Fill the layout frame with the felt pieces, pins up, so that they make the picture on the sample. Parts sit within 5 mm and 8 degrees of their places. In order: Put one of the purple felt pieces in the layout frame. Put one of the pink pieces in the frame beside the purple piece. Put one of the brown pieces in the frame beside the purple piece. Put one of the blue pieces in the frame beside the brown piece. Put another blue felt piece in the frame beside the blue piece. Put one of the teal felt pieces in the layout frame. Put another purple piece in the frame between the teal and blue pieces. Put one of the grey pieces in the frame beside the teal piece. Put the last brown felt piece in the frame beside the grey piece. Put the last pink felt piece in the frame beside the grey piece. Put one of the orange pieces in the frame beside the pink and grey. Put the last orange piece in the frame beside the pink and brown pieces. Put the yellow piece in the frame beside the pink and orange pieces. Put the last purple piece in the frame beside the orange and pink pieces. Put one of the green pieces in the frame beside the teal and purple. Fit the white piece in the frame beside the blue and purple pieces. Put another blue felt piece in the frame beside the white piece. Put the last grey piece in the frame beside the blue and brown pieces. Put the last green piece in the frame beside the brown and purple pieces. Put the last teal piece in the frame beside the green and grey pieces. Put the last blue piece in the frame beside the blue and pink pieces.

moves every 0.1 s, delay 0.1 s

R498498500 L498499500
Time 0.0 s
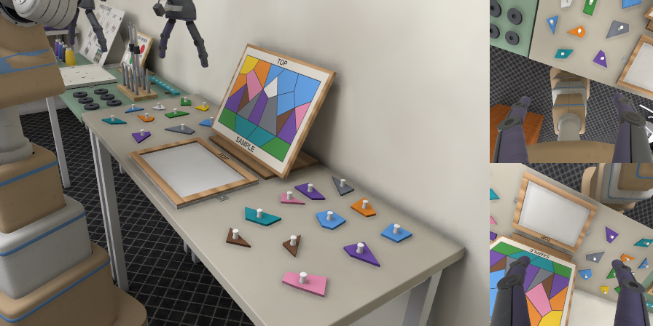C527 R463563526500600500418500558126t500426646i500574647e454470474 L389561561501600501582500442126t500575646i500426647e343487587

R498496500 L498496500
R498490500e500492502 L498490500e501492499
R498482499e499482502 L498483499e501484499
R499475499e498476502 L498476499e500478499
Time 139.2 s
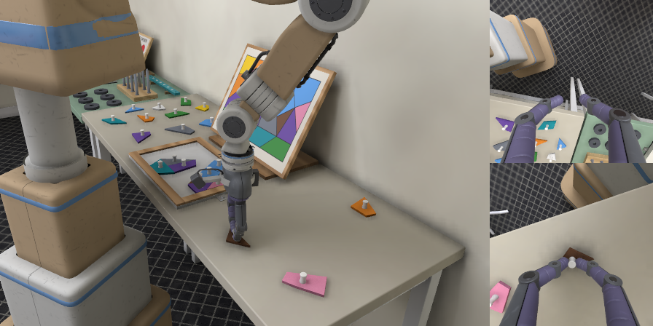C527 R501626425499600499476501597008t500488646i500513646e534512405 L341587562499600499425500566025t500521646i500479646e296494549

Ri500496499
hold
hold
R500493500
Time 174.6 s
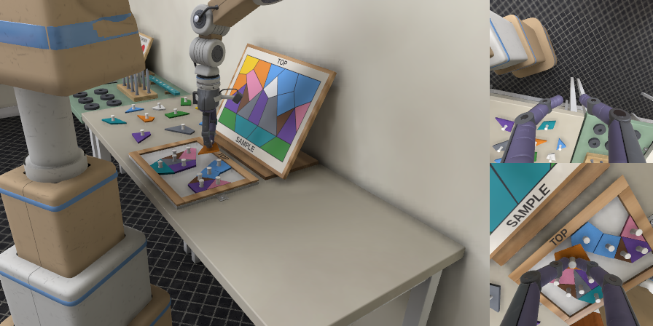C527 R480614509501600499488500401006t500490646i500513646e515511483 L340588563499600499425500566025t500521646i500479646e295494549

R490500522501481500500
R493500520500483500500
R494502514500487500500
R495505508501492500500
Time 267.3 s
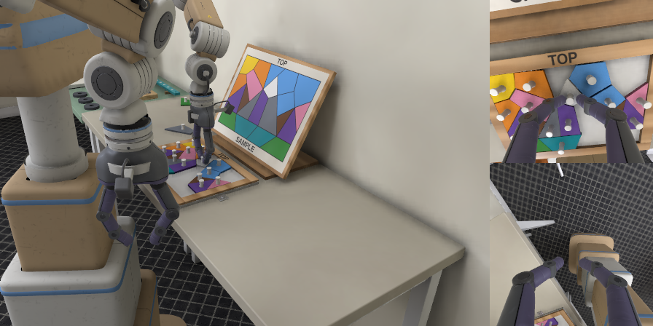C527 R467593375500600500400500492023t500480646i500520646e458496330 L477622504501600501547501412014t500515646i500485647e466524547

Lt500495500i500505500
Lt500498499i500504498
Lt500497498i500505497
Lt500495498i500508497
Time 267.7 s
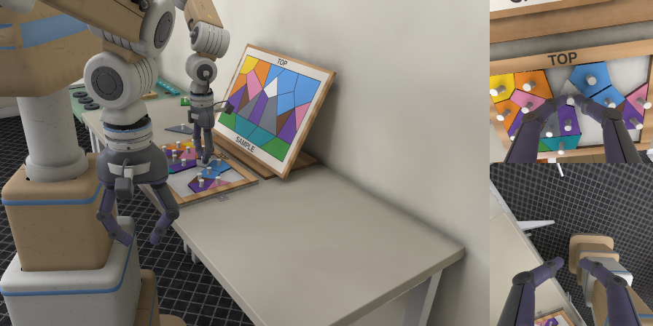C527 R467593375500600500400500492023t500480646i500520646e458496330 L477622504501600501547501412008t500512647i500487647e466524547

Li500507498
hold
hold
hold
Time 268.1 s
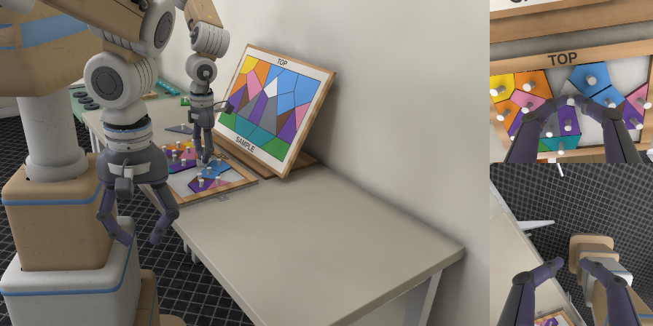C527 R467593375500600500400500492023t500480646i500520646e458496330 L477622504501600501547501412007t500511646i500488647e466524547

L498499500500501500500
L498499500500502500500
L499499500500502500500
L499499500499502500500
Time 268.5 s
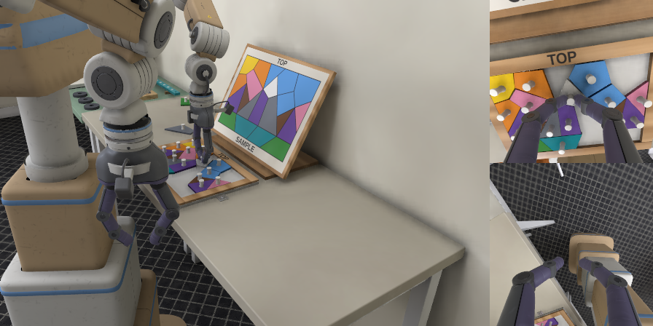C527 R467593375500600500400500492023t500480646i500520646e458496330 L477622504501600501546501411007t500511646i500488647e467524547

L498499500
hold
hold
hold
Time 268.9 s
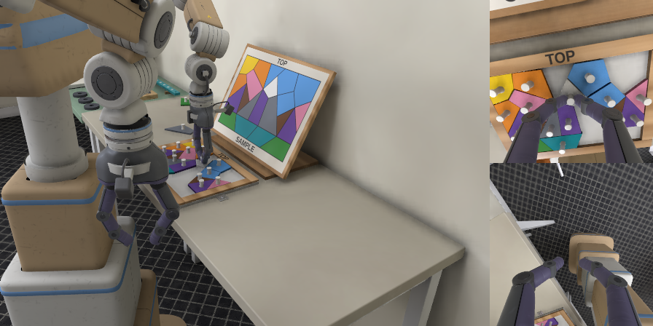C527 R467593375500600500400500492023t500480646i500520646e458496330 L476622503501600501545500411007t500511646i500488647e466524547

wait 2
Lt500498499i500503499
Lt500499500i500501500
Lt500502500i500498500
Lt500504500i500496500
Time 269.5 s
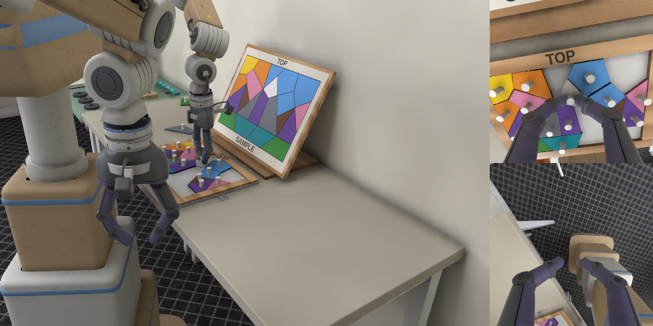C527 R467593375500600500400500492023t500480646i500520646e458496330 L476622503501600501545500411008t500512647i500487647e466524547

Lt500509499i500492499
Li500494500
Lt500504500i500497500
hold
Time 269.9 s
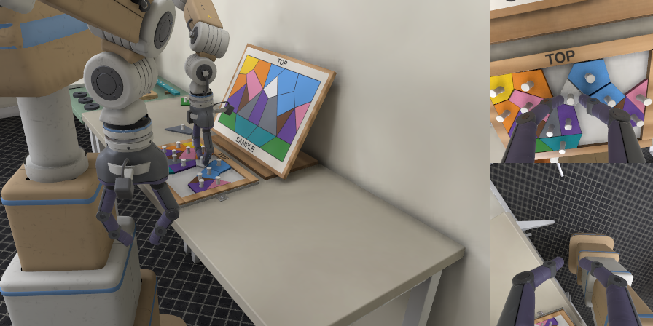C527 R467593375500600500400500492023t500480646i500520646e458496330 L476622503501600501545500411023t500520646i500480647e466524547

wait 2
L499494501
L499488501
L498482502
L496479506500499500500
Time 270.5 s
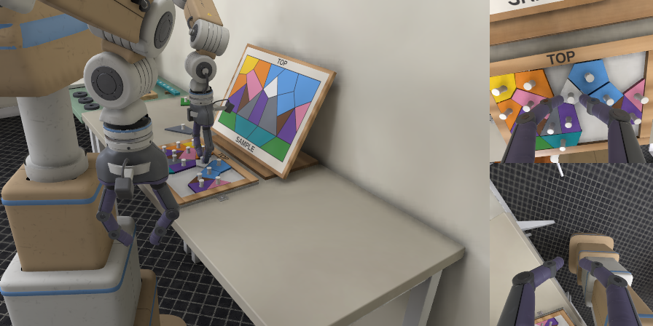C527 R467593375500600500400500492023t500480646i500520646e458496330 L476620503501600501545500411023t500520646i500480647e467523547

L488482517500494500500
L480486530500489500500
L476491537500485500500
L475494540500484501500
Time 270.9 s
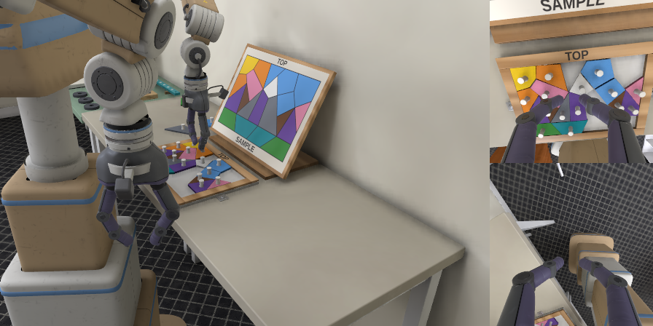C527 R467593375500600500400500492023t500480646i500520646e458496330 L472613510502600501552500415023t500520646i500480647e465519556

L473496541500484501500e477494538
L472496542501484501500
L471497542501483500500
L470498543500483500500
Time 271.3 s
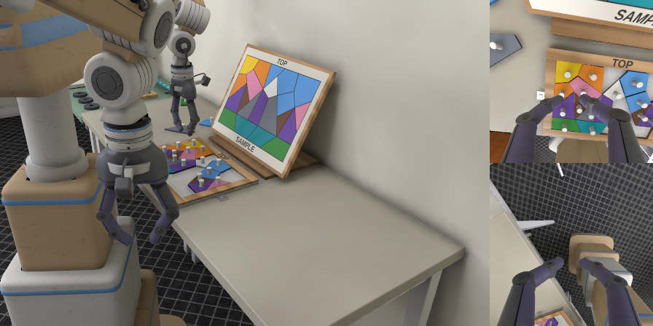C527 R467593375500600500400500492023t500480646i500520646e458497329 L461611527501600501571500430023t500520646i500480647e454516573

L470499544500484500500
L469498543500484501500
L471497543500484501500
L473497542500484500500
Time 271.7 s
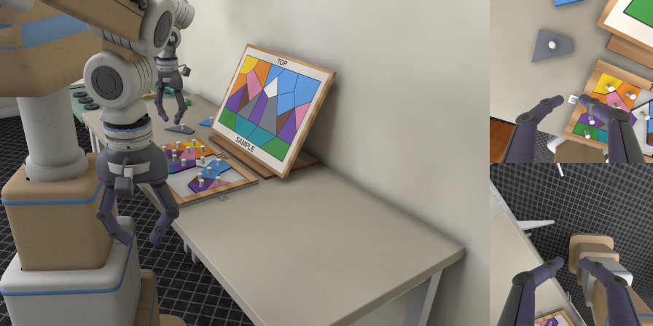C527 R467593376500600500400500492023t500480646i500520646e458497329 L448610545500600501586500449023t500520646i500480647e435513589

L473497542500484500500
L472497542500483500500
L471499542500483500500
L471501542500484500500
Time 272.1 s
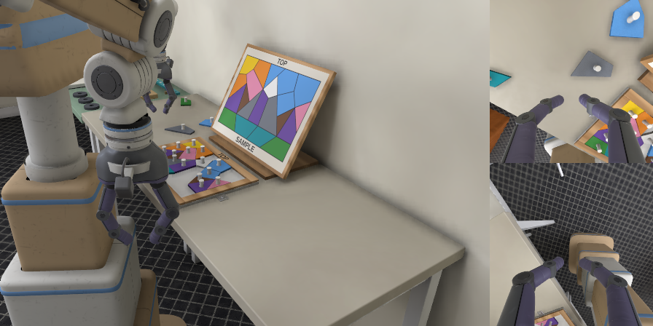C527 R467593376500600500400500492023t500480646i500520646e458497329 L437610563500600501596500472023t500520646i500480647e412507598

L471501543500484500500
L470501545500483500500
L470502544500484499500
L471502542501484499500e472490497
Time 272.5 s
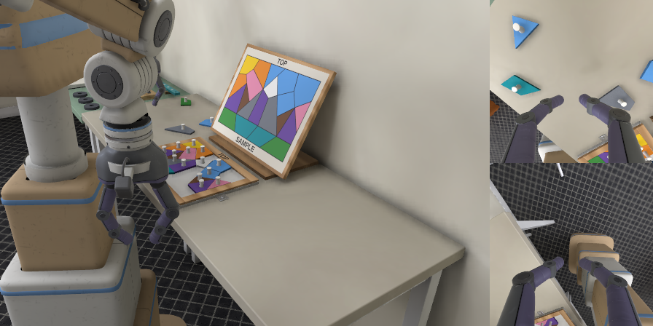C527 R467593376500600500400500492023t500480646i500520646e458497330 L424610582499600501600501496023t500520646i500480647e394499599

L471502542501483500500
L474502540500484500500
L476502537500485500500
L478502533501487500500
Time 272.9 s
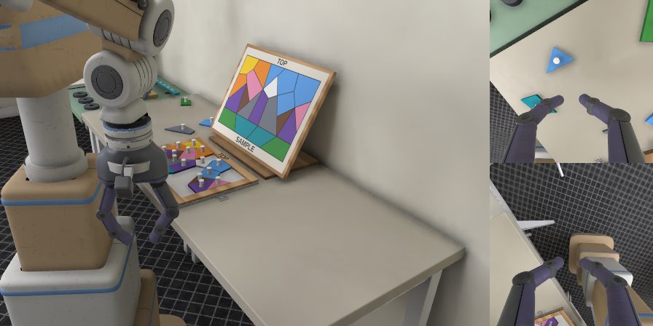C527 R467593376501600500400501492023t500480646i500520646e458497330 L412612600499600501598500520023t500520646i500480647e385496597

L482505525501490500500
L489508515500494500500
L494509507500497500500
L497510502
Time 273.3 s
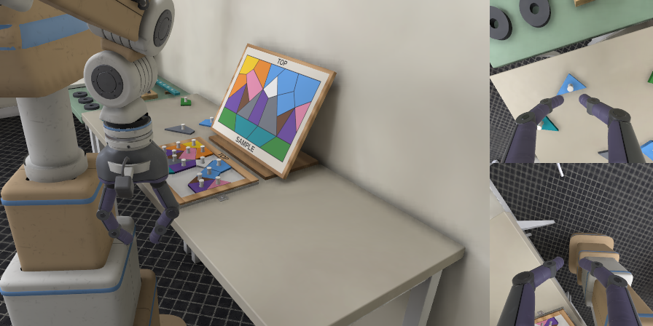C527 R467593376500600500400500492023t500480646i500520646e458497330 L405615611499600500594501534023t500520646i500480647e385496597

L499509500
L499506499
L499503499e508501501
L499502499
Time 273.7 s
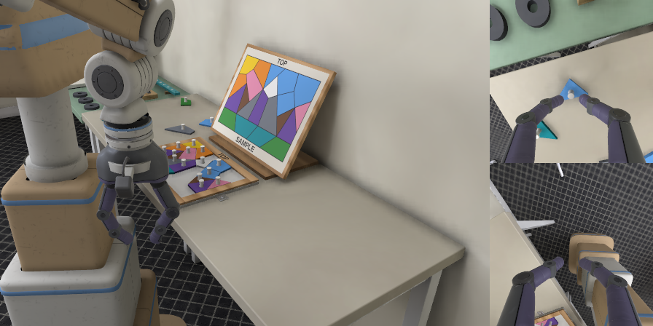C527 R467593376500600500400500492023t500480646i500520646e458497330 L405619612499600500594501535023t500520646i500480647e388498598

hold
hold
L500499499
hold
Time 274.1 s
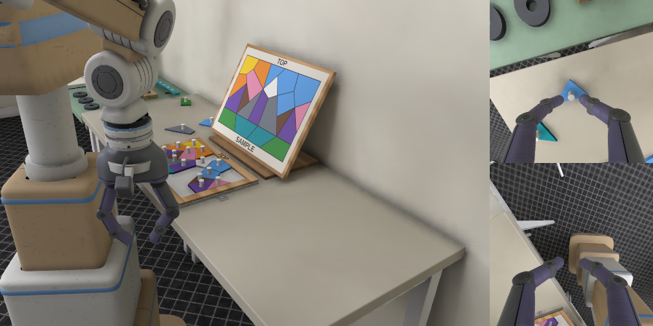C527 R467593376500600500400500492023t500480646i500520646e459496330 L405620612499600501594501535023t500520646i500480647e390499598

Le494503499
L500501499
L500504498
L500505499
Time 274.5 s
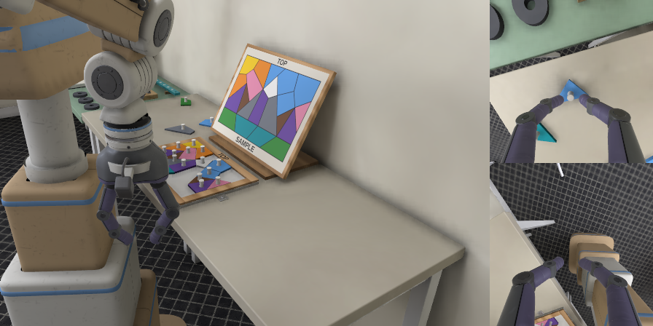C527 R467593376501600500400501492023t500480646i500520646e458497329 L405621612499600501594500535023t500520646i500480647e389500598

L499505499
L499505499
L499504499
L499502499
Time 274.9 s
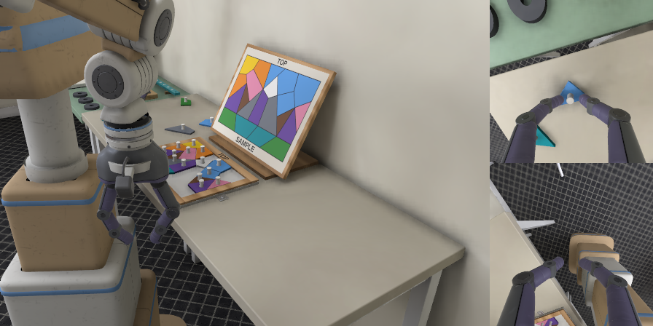C527 R467593376500600500400500492023t500480646i500520646e458497329 L405624612499600501594501535023t500520646i500480647e392502598

L499500499
hold
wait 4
L500498498
hold
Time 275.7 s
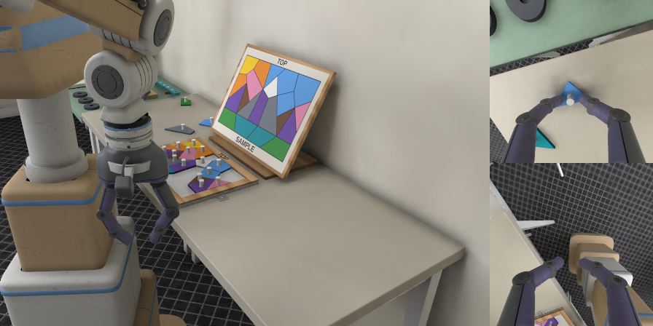C527 R467593376500600500400500492023t500480646i500520646e458497329 L405624611499600501594501535023t500520646i500480647e393502599

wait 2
Lt500494500i500505500
hold
Lt500494500i500505500
Lt500494500i500505500
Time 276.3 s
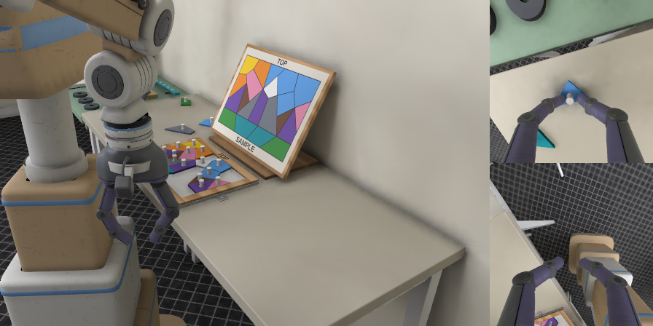C527 R467593376500600500400500492023t500480646i500520646e458497330 L405624611499600501594501535016t500516646i500483647e393502599

Lt500494500i500505500
Lt500494500i500506500
Lt500497498i500505497
Li500506497
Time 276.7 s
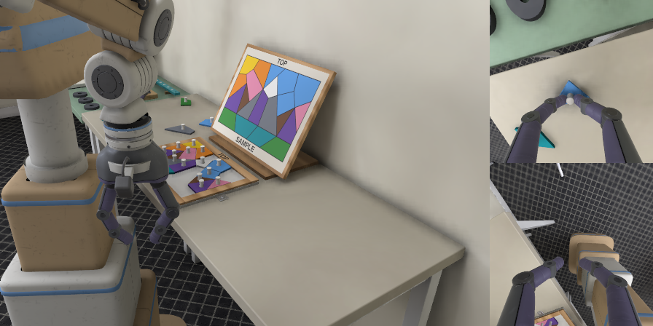C527 R467593376500600500400500492023t500480646i500520646e458497330 L405624611499600501594501535007t500510647i500487648e393502599

hold
hold
hold
L499494499
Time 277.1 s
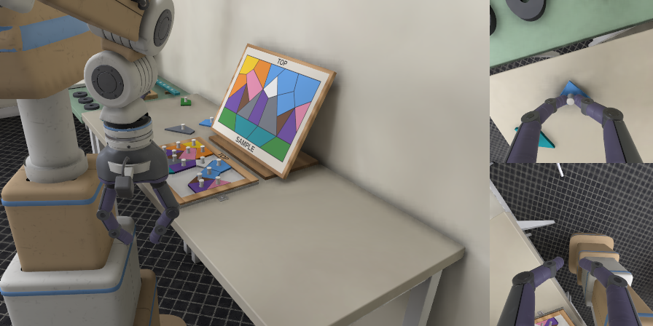C527 R467593376500600500400500492023t500480646i500520646e458497330 L405624611499600501594501535007t500511646i500488646e393502599

L500487498
L500480497
L501477494
L510481483500502500500
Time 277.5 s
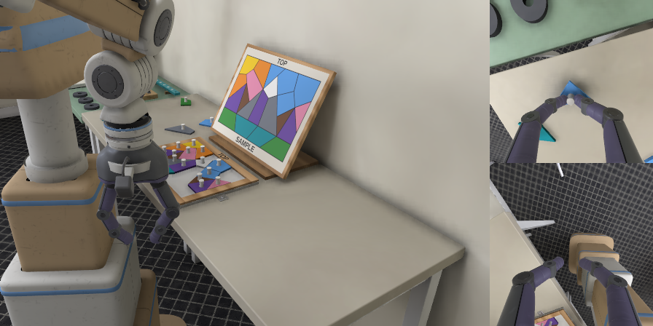C527 R467593376500600500400500492023t500480646i500520646e458497330 L406620611499600501594500535007t500511646i500488646e389499598

L521487471500505500500
L527491463500507500500
L529494461500507500500
L531496459500507500500
